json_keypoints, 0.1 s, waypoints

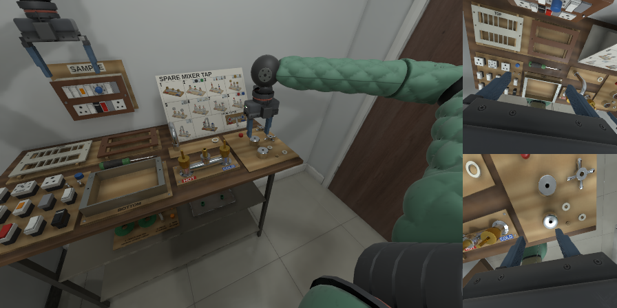R 601 -341 967, 0 1 -100, -6 -100 -1, 61. L 827 185 1177, 0 0 -100, 0 -100 0, 110. Base. Head -23 38. Camera 141 -36 1294, 72 -31 -62, -39 -92 0
{"right": {"points": [601.1, -341.7, 1086.6, 603.2, -300.3, 966.9, 598.7, -381.4, 966.3]}, "left": {"points": [827.2, 184.6, 1296.6, 827.0, 119.9, 1176.5, 827.0, 249.9, 1176.8]}, "base": [0.0, 0.0, 0.000], "head": [-0.402, 0.663]}

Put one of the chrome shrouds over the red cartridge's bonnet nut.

{"right": {"points": [598.5, -371.5, 1041.5, 598.2, -331.0, 921.4, 599.3, -412.2, 921.5]}, "left": {"points": [827.6, 184.7, 1296.3, 827.4, 119.9, 1176.2, 827.4, 249.9, 1176.4]}, "base": [0.1, -0.7, 0.000], "head": [-0.391, 0.662]}
